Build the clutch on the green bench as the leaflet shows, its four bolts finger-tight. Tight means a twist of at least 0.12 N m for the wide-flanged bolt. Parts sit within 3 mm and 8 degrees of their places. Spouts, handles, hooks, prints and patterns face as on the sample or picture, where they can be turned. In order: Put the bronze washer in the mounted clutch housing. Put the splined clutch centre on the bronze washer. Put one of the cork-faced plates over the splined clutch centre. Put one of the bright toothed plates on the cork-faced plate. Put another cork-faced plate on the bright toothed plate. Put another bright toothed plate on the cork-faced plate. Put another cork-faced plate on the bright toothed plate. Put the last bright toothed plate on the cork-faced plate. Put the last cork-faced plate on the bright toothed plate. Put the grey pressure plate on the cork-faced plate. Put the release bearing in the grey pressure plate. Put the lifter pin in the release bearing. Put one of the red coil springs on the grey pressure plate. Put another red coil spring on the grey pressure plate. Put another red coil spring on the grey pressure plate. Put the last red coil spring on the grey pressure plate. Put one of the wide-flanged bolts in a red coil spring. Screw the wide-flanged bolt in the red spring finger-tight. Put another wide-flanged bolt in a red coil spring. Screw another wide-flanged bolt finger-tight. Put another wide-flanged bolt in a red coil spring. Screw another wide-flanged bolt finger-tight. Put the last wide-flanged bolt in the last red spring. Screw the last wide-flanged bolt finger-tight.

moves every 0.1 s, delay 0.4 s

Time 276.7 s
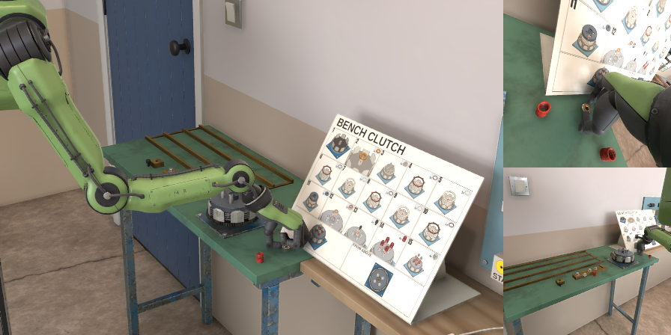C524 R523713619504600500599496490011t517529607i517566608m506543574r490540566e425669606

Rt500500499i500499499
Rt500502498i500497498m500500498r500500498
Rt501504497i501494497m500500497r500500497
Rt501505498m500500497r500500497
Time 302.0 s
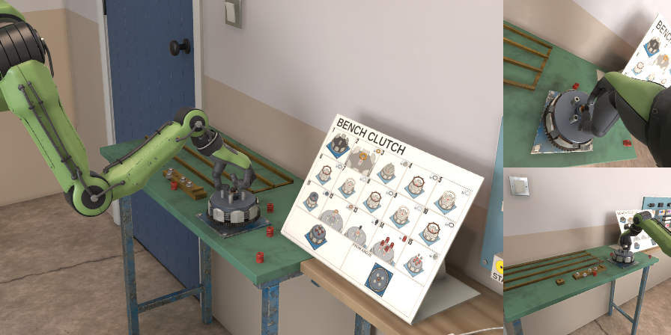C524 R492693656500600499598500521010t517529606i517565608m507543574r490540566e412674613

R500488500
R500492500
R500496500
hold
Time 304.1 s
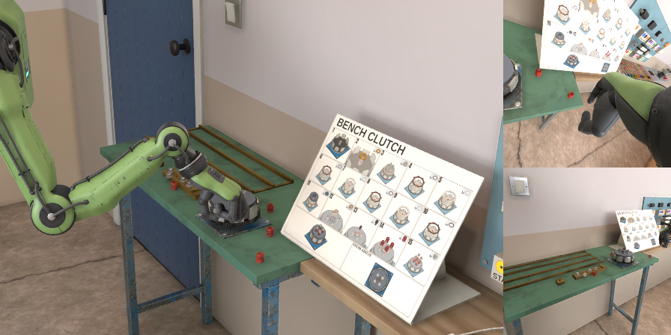C524 R486687598500600499598500481010t517529606i517565608m507543574r490540566e400673590

B500500429
B500500435
B500500442
R501500501 B500500450
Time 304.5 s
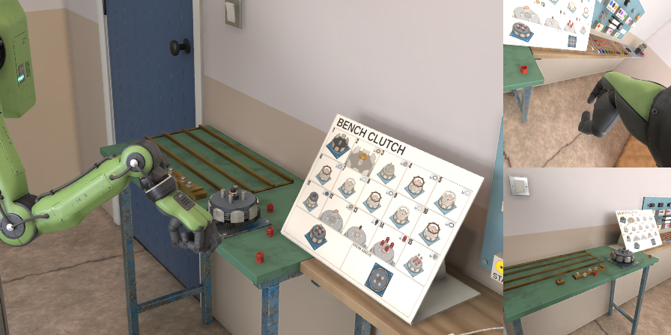C524 R471687566500600499591500458010t517529606i517565608m507543574r490540566e386673579

B500500459
B500500469
B500500480
B500500491
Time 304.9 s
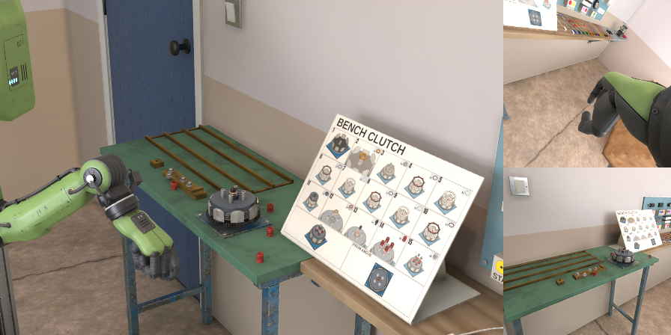C524 R455687544499600500581500442010t517529606i517565608m507543574r490540566e373673572

R501500501500499500500 B507500498
B521500500
R502501500500500501500 B537500501
R504503498 B548500501
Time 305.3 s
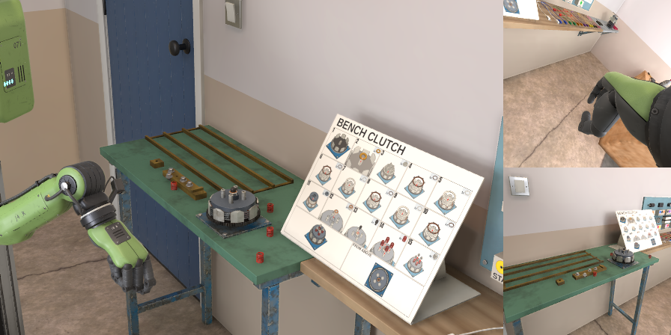C524 R446687535500600500576500435010t517529606i517565608m507543574r490540566e366673569

B552500501
B548500500
B536500500
B519500500
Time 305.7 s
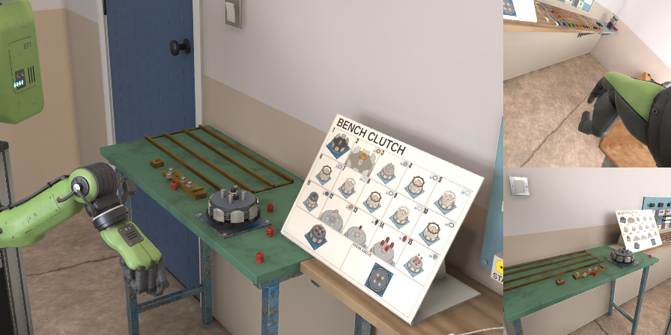C524 R456687532500600500577500436010t517529606i517565608m507543574r490540566e373673566

B506500504
B499500514
B499500529
B499500544
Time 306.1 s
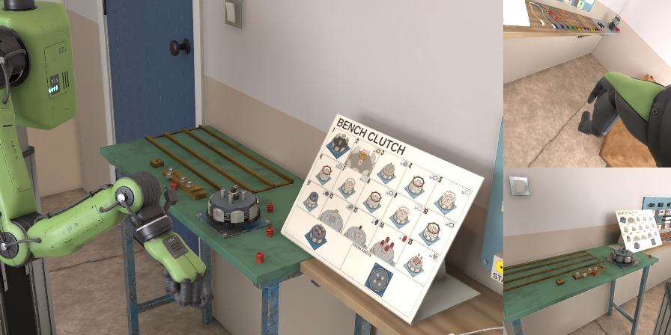C524 R474688524499600500577501436010t517529606i517565608m507543574r490540566e392673559

R503501501500500500500 B500500557
B500500566
R500499501 B501500572
B500500575
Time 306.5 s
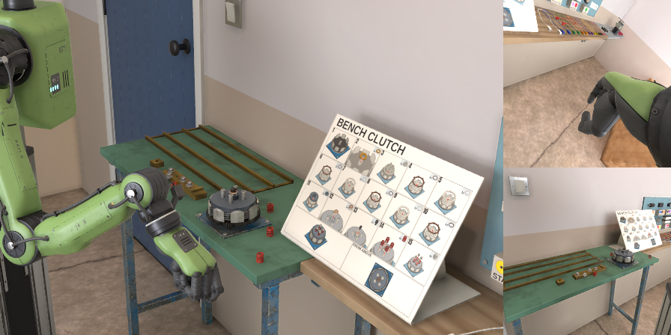C524 R479687530499600500580500440010t517529606i517565608m507543574r490540566e396673559

B500500576
B500500572
B500500566
B500500557
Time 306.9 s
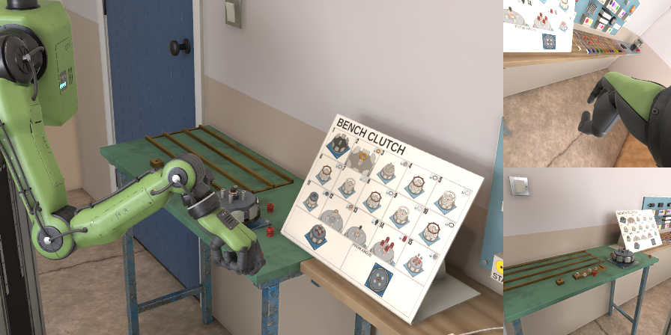C524 R497687554499600500590501457010t517529606i517565608m507543574r490540566e409673565

B500500546
B500500532
B500500517
R499500499
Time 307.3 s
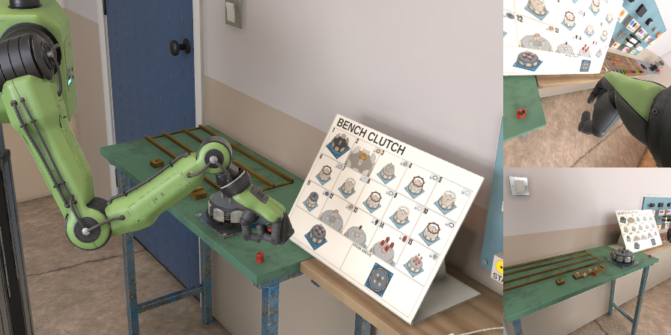C524 R510687581499600500597501477010t517529606i517565608m507543574r490540566e422673575

hold
hold
hold
hold
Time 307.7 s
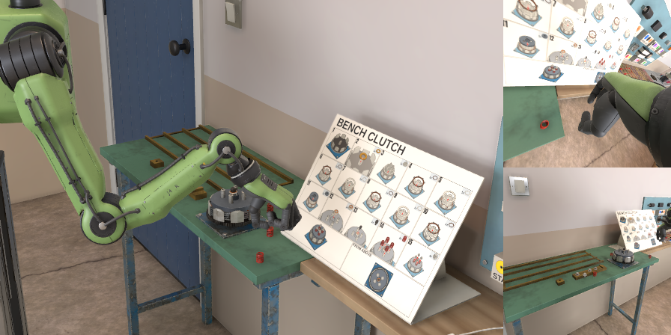C524 R514687593499600499599501485010t517529606i517565608m507543574r490540566e427673580

R499496499500501500500
R498492496500502500500
R494490487500506500500
R488492478500510499500
R483496470500514499500
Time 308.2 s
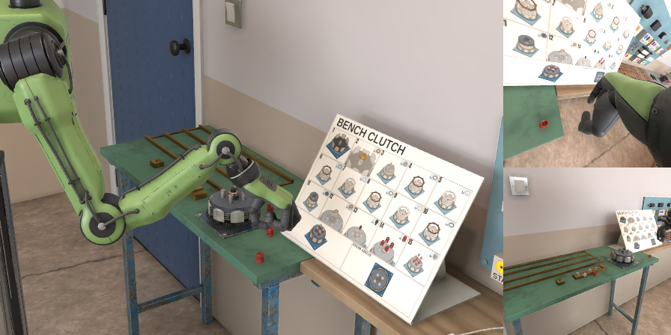C524 R514687592499600499599501484010t517529606i517565608m507543574r490540566e427673580

R482499467500516499500
R483500468500516499500
R485500472500515499500
R489500479500511500500
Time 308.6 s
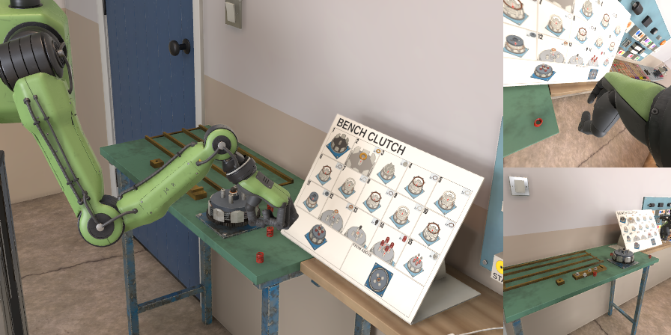C524 R511684587500600499597500476010t517529606i517565608m507543574r490540566e426672576

R494500487499507500500
R497500494
hold
hold
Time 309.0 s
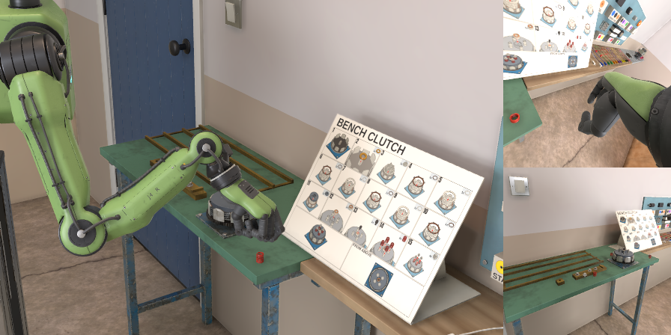C524 R504683574502600500589498455010t517529606i517565608m507543574r490540566e420671563

hold
Rt500499502i500501502
Rt501493509i498509510
Rt501480517i497524517
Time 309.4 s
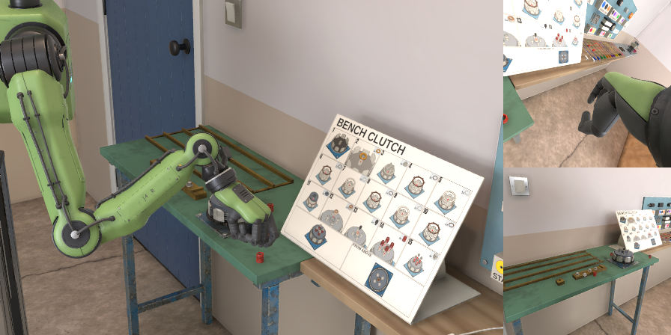C524 R502683571502600499586498450010t517529606i517565608m507543574r490540566e419670560

R500500500t498467515i498532513
Rt498469507i500525504
Rt498481500i501515498
Rt499491498
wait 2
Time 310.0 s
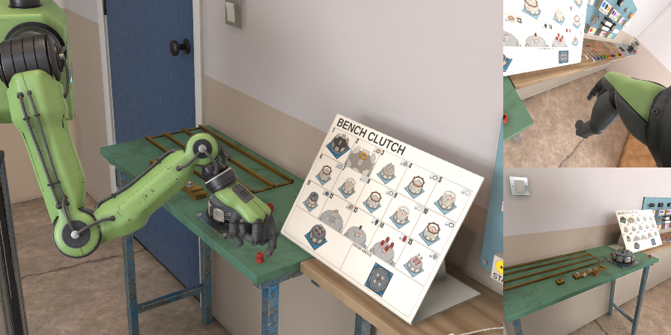C524 R502683571502600499586498450044t518508624i514591626m507543574r490540566e419670560

B499500505
B497500518
R500499501 B493500537
R500499502500500500500 B490500553
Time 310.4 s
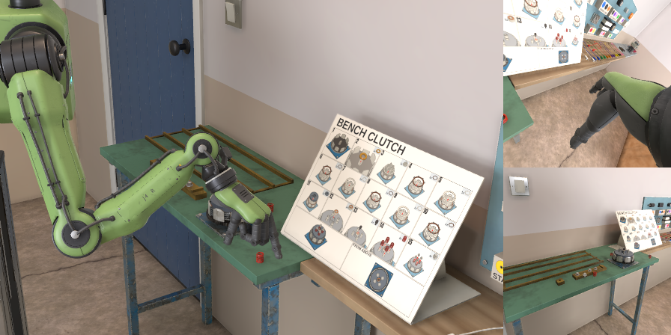C524 R502683571502600499586498450072t515488623i515606624m507543574r490540566e419670560

B489499562
B489499563
R501500500 B489499557
B491500544
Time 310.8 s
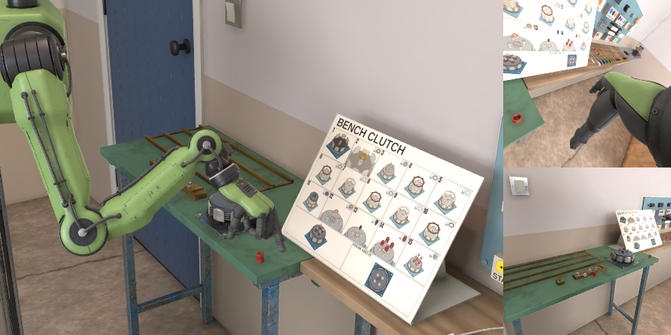C524 R505684580502600499590498456072t515487623i515606624m507543574r490540566e421670562

B495500527
R499500499
R500501499
hold
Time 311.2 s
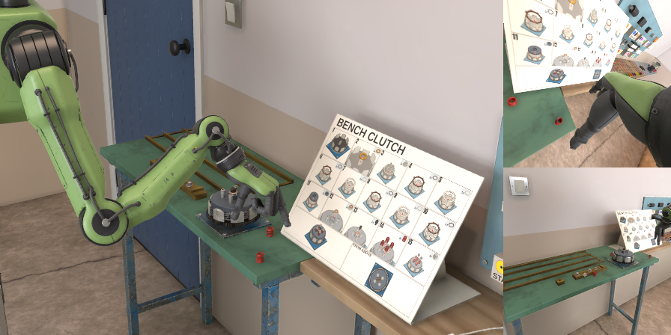C524 R507683603502600500596498472072t515487623i515606624m507543574r490540566e428670572

hold
hold
hold
hold
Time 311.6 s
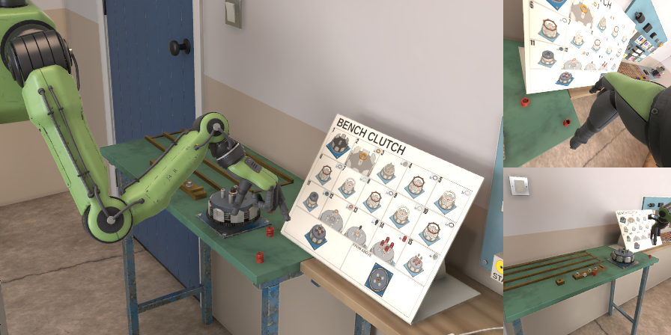C524 R507683607502600499597498475072t515487623i515606624m507543574r490540566e430670574

R500504500500499500500t500507502i500494502
R500509501500498500500t500512502i500488502
R499518501500497500500t500511501i500488501
R500526501500496500500t500511500i500489500
R500531500500495500500t500509499i500490499
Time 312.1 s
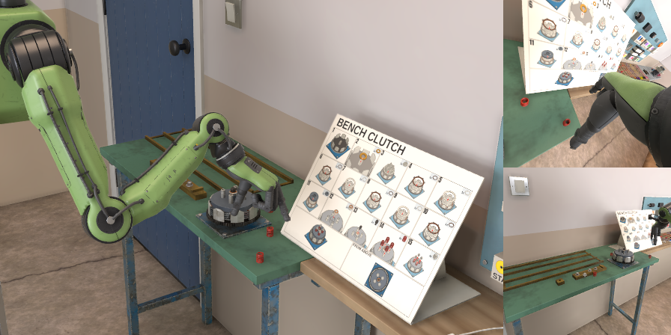C524 R507683607502600499597498475072t515487623i515606624m507543574r490540566e430670574

R500530500500495500500t500511500i500489500
R499522501t500512500i500488500
R499514501500498500500t500512500i500488500
Rt500510500i500488500
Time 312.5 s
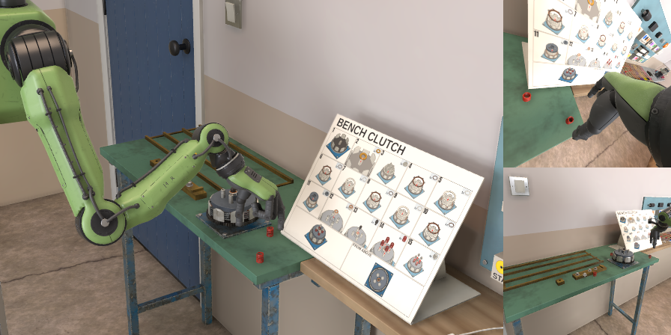C524 R507690607502600499598498479052t516501625i515591626m507543574r490540566e426671573

R500502500t500509500i500495500
Rt500508500i500495500
Rt500507498i501489498m500500499
Rt500502500i500497500m500500501
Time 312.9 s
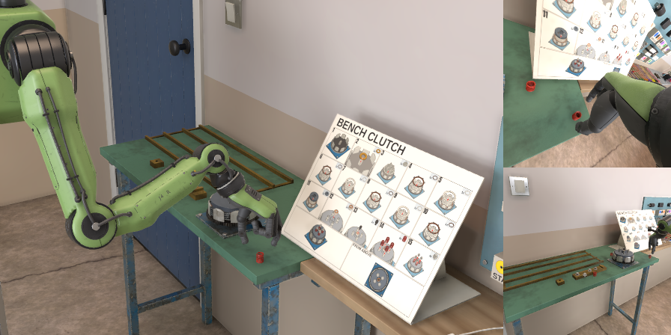C524 R507700607501600500599499484030t516515625i515576625m507543574r490540566e422673573

R500500500t500510498i501491498m500500499r500500499
R500504500500499500500t501521494i502482494m500500497r500500497
R500509500t499498501i499504501m500500501r500500501
R500513500500498500500
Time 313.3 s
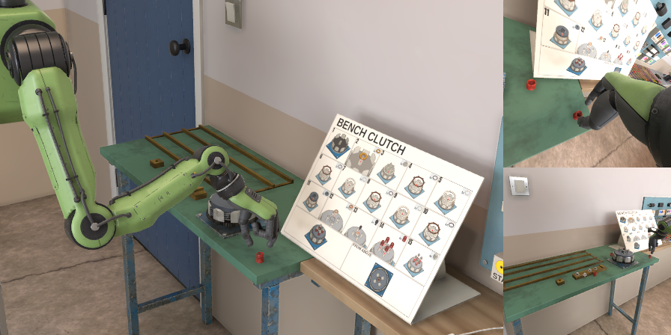C524 R507701607501600499599499485014t516526624i516567625m507543574r490540566e421673573

R500514501500498500500r500500502
R500513501500498500500
R500509500i500501500
R500504500500499499500
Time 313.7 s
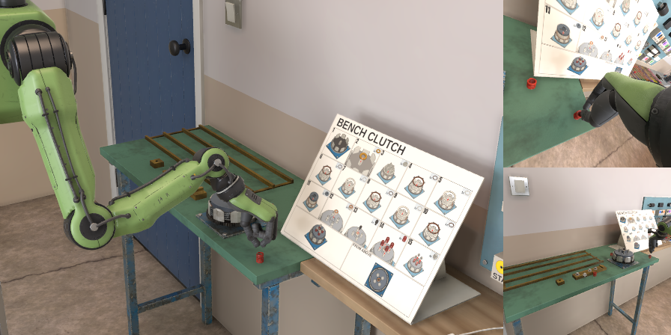C524 R507703607501600499599499485000t516539621i517554622m507543572r490540564e421673573

hold
hold
Rt501503500i500499500
Rt500507500i500495500
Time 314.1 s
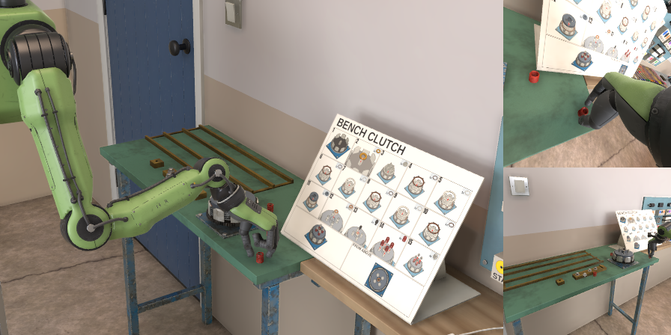C524 R507708607501600500599499488014t515526625i515567626m507543575r490540566e419674573

Ri500495500
Rt500506500i500494500
Rt500505500i500494500
Rt501504498i501496498m500500499
Rt501509497i501492497m500500497r500500498
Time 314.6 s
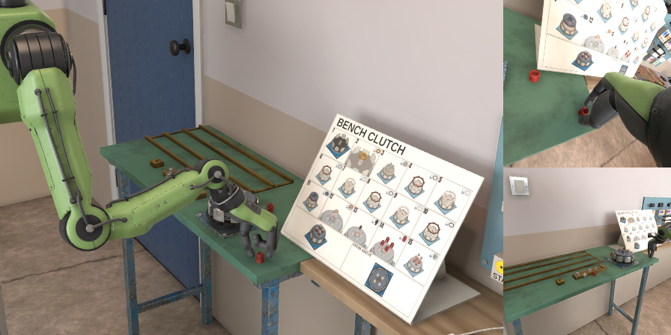C524 R507708607502600500599498489011t515529625i515566626m507543575r490540566e419674573

Rt501511496i502490496r500500497
Rt501511497i502490497m500500497r500500497
Rt501511497i502489497m500500497r500500497
Rm500500497r500500497
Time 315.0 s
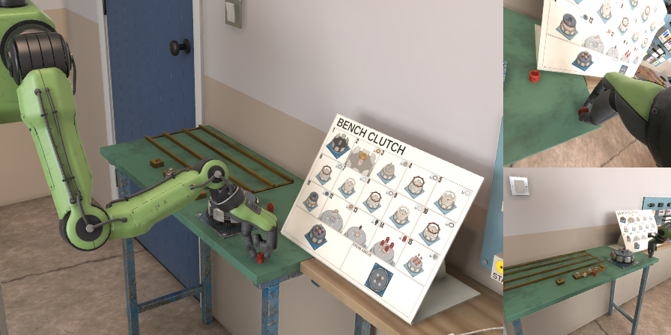C524 R507708607502600500599498489005t515533625i515562626m507543575r490540566e419674573

Rm500500497r500500497
hold
Rm500500497r500501497
R500498500
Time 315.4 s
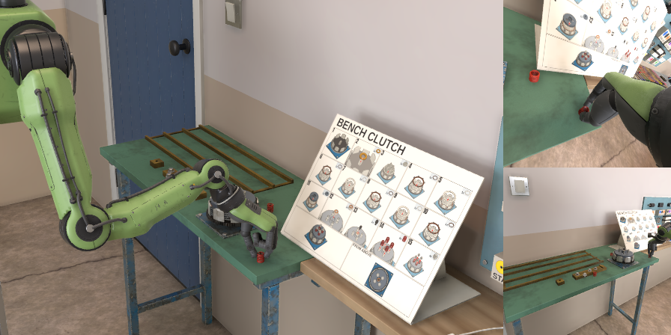C524 R507708607502600500599498489003t515534624i516561625m507544571r490540563e419674573

R500495500500501500500m500500497r500501498
R500493500
R500493500500501500500m500501497r500501498
R500494500500501500500
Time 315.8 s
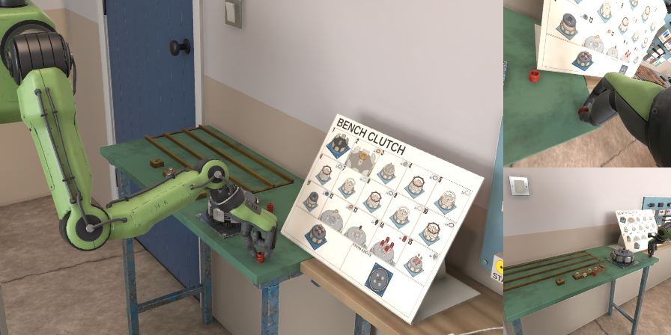C524 R507708607502600500599498489003t515534624i516561625m507544567r490541558e419674573

hold
hold
hold
R500497500
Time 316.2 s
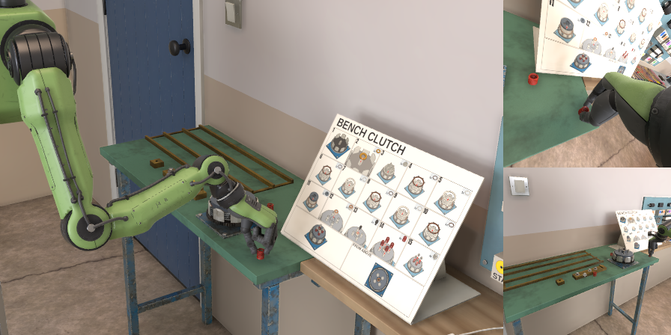C524 R507705607502600500599498487004t515534624i516561625m507544564r490542556e419673573

R500494500500501500500
R500489500500502500500
R500484501500503500500
R500475502500503500500
R499468505500503500500
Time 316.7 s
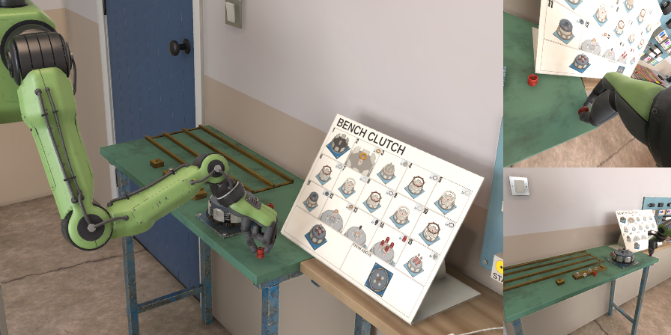C524 R507705607502600500599498487004t515534624i516561625m507545563r490542556e420673573

R497465516500498500500
R494467527500492500500
R493475534500487500500
R492485537500484500500
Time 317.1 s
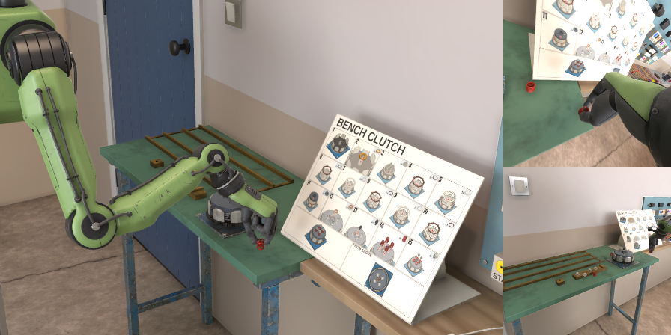C524 R507698607502600500599498483004t515534624i516561625m507545563r490542556e422673573

R492493538500483500500
R492497538501483500500
R492499539501483500500
R491500540501483501500
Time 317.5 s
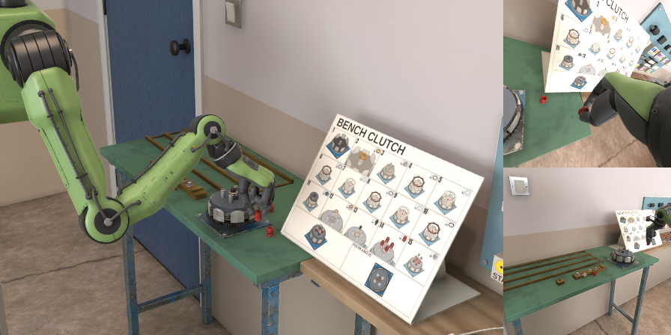C524 R505684617502600500600498493004t515534624i516561625m507545563r490542556e427673581

R491500540500483501500
R492500540501483500500
R492502537501485500500
R493503532501487500500
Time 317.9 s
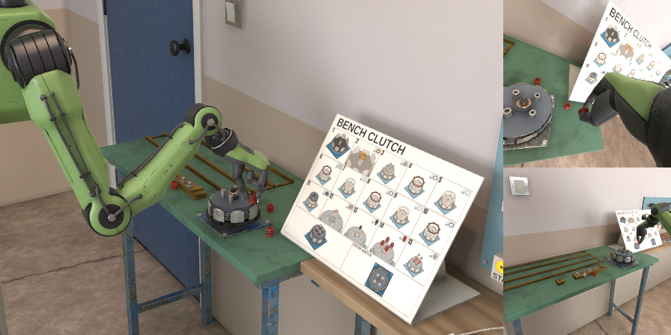C524 R502682633502600501598498517004t515534624i516561625m507545563r490542556e425676595

R495503523501491500500
R497504514501495500500
hold
R499502501
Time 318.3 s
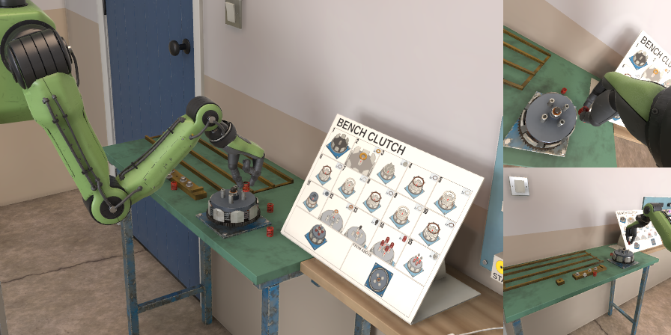C524 R498683649501600502592498540004t515534624i516561625m507545563r490542556e423676610

hold
hold
hold
R500502501
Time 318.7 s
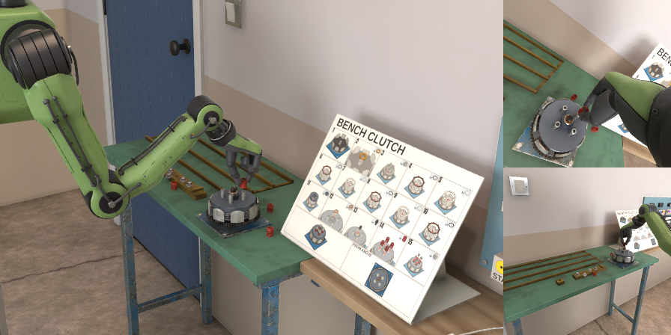C524 R497684655501600503588498548004t515534624i516561625m507545563r490542556e421675615

R500504501500499500500
R500506501
R500506500
R500506500
R500506500
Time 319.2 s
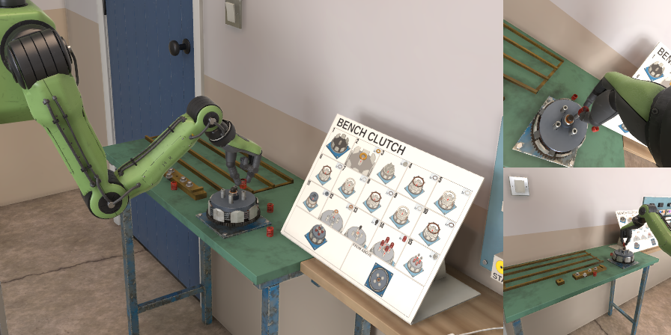C524 R497685656501600503588498548004t515534624i516561625m507545563r490542556e420675615

R500506500
R500506500500500500500
R500506500
R500506500
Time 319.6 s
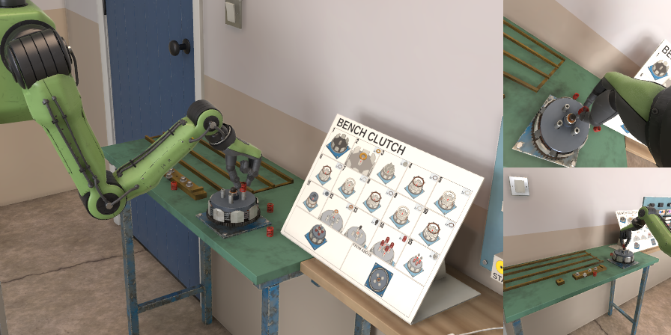C524 R497687656501600503587498549004t515534624i516561625m507545563r490542556e419676614

R500504500
hold
hold
Rt500510497r500501500
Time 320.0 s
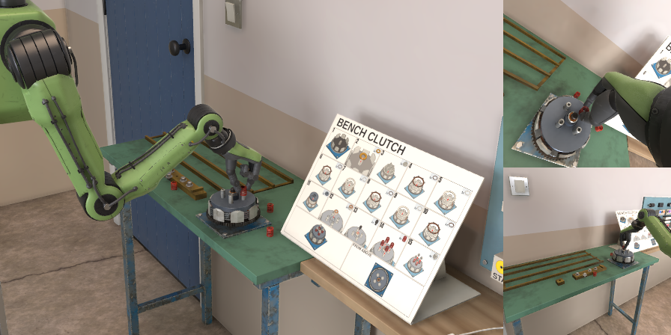C524 R497690656501600502587498549004t515534624i516561625m507545563r490542556e418676614

Rt500505499i500495499
Rt500499500i500501500r500499500
Rt500498500i500501500r500499500
Rt500497500i500502500
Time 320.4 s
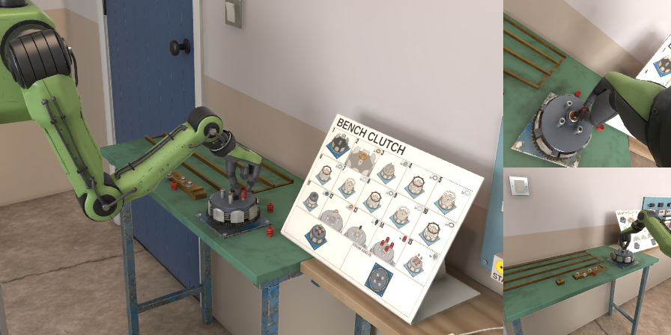C524 R497691656501600502587498549004t515534624i516561625m507545563r490542556e418676614

Rt500497500i500503500
Rt500497500m500500501r500500501
Rm500499505r500499505
Rm500498507r500499506
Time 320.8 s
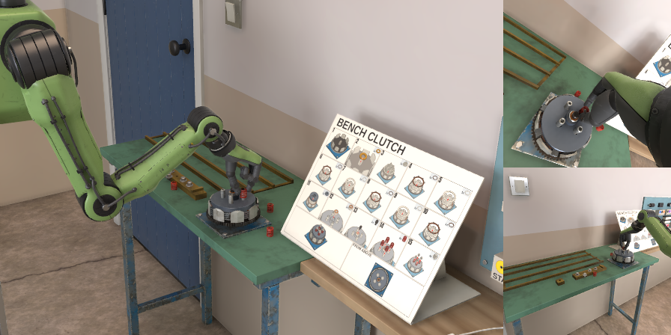C524 R497691656501600502587498549006t515532625i516563626m507545563r490542556e418676614

Rt500499500m500498505r500499506
Ri499500500m499500506r500499505
Rm499501504r500499504
Rm500501504
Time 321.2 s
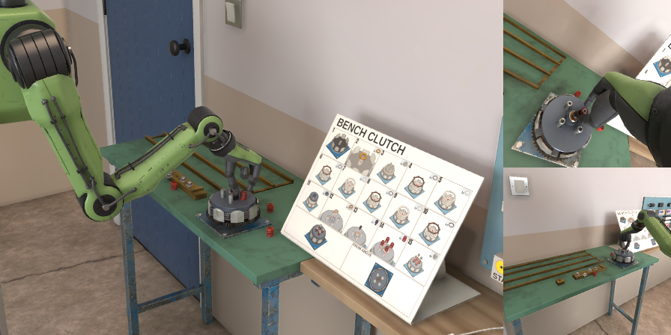C524 R497691656501600502587498549011t515529625i516565626m507544565r490542557e418676614

hold
R500497500t500498500i500501500m500500501
R500492500
R503485496500502500500
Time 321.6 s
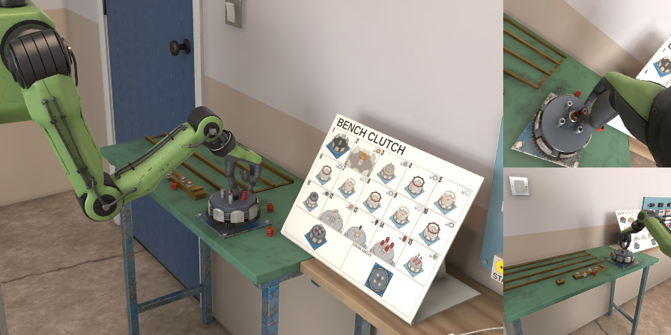C524 R497691656501600502587498549011t515528625i515566626m506543572r490540565e418676614

R509479490499505500500
R518482480499509500500
R527491471499514500500
R530507467499516500500
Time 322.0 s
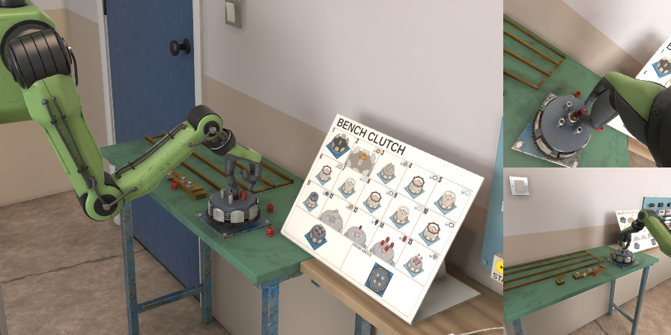C524 R497689656501600502587498549013t515527625i515567626m506543574r490540566e419676614

R529522468500515500500
R521532476500511500500
R512536486
R504532494
